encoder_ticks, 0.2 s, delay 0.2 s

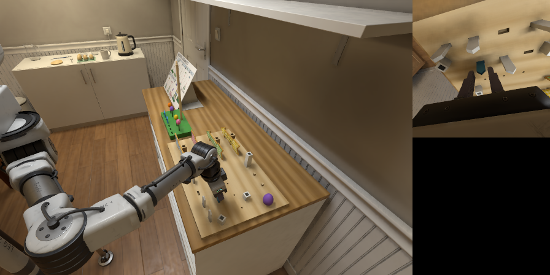R joints 72 95 -94 103 86 -72 31, 769 -184 884, 26 0 -97, 0 100 0, 30. Torso joints 621. Base. Camera 561 -578 1498, 29 73 -62, 93 -37 1
2872,3124,979,3215,3023,1226,2403,30,621,0,0,2048

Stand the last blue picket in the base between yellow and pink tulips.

2869,3115,955,3214,3007,1247,2408,30,620,0,0,2048
